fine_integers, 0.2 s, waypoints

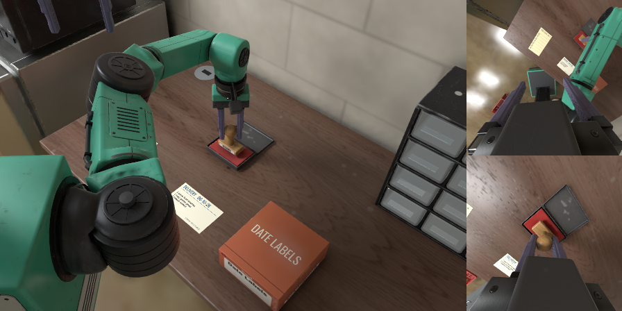R 532 -319 800, 0 0 -100, 0 -100 0, 30. L 446 -70 1145, 0 0 -100, 0 -100 0, 80. Camera -193 -301 1505, 68 -2 -73, -3 -100 0
53193,-31940,79959,-31384,-18,35,2963,44604,-6972,114542,-31395,-31,34,8000

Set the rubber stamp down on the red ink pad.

53209,-31924,79240,-31385,-22,18,0,44599,-6981,114548,-31405,-31,16,8000
